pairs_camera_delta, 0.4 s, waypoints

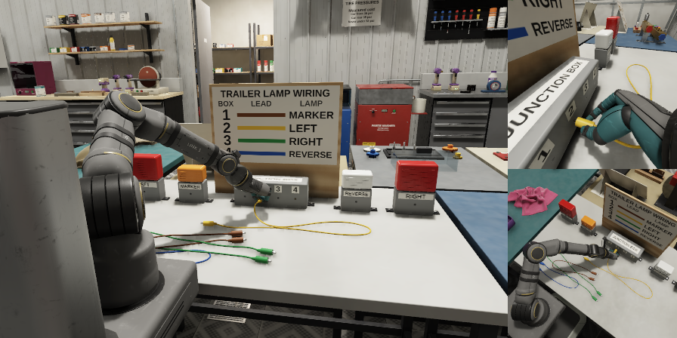R 21 95 1160, 0 53 85, 96 24 -15, 3, tips 12 28 104, 13 49 106, 5 38 53. Base. Camera 463, -3 -96 -29

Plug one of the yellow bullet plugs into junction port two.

position x=+0 y=-2 z=+7 rotation rx=-1.9 ry=+3.0 rz=-9.5 grip=-2 thumb thumb_x=+4 thumb_y=+25 thumb_z=-11 index index_x=+6 index_y=-26 index_z=-13 middle middle_x=+0 middle_y=+0 middle_z=-1 | base forward=+0 left=+0 turn_left=+0.0
